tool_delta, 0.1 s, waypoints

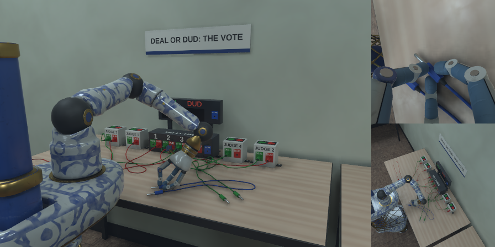R -92 476 1087, -61 78 -15, 75 63 19, 11, tips 0 -16 144, 12 3 144, -12 3 143. Base. Camera 489, 0 21 98, 100 2 0

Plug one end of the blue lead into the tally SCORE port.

R500500500500499501489t500504498i491500497m509499497 B500500500
